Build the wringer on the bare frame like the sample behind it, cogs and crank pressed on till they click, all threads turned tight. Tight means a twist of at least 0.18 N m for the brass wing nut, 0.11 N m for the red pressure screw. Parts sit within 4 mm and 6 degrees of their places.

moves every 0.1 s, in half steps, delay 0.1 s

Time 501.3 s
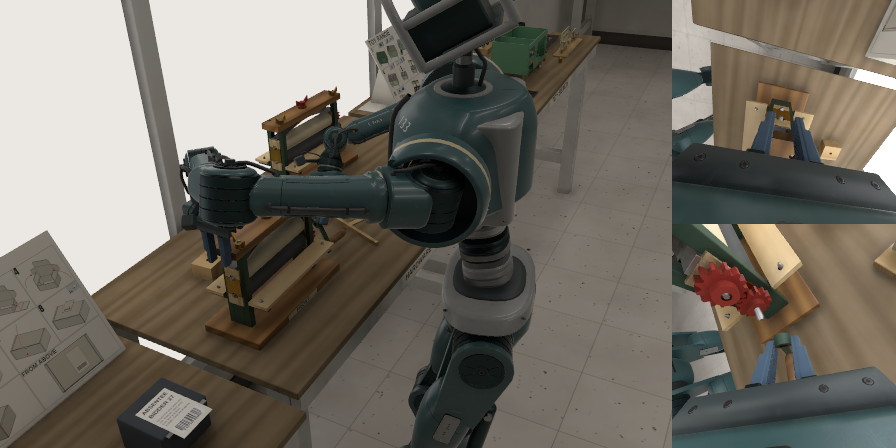C531 R480728624473577442428524565021e565664669 L432700541502600500414501550025e454624473

R504490493512472541500
R503492495508480530500
R501494496504488521500
R500496498502494511500
R500498500501496504500
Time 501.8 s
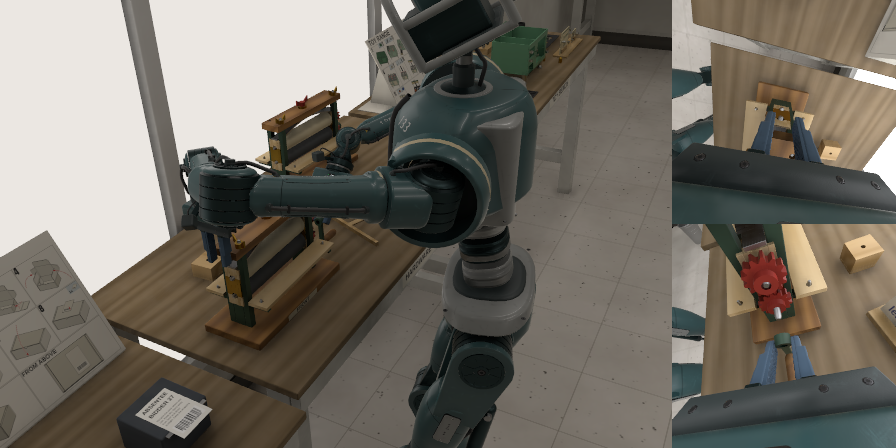C531 R480726623463572441415499553021e570662669 L432700541502600500414501550025e454624473

hold
hold
hold
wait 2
R492500488
R484500476500498502500
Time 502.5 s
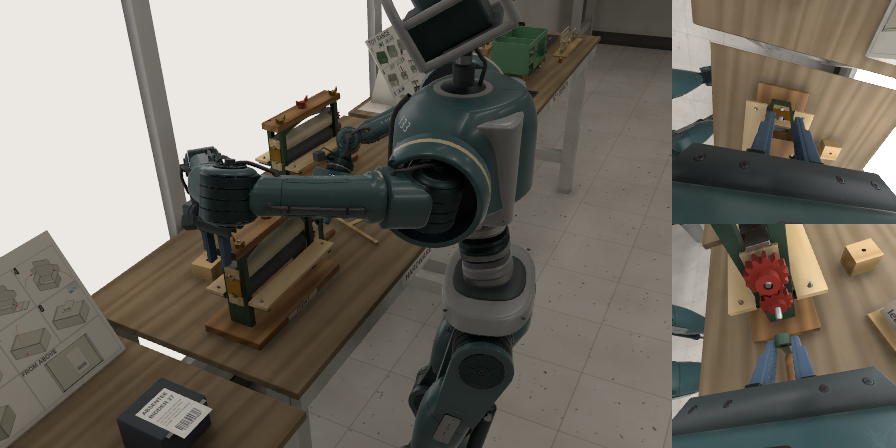C531 R480726622463572441415499552021e569663669 L432700541502600500414501550025e454624473

R484500476
R489500482500500500500
R493498486
R492498488
R493500486
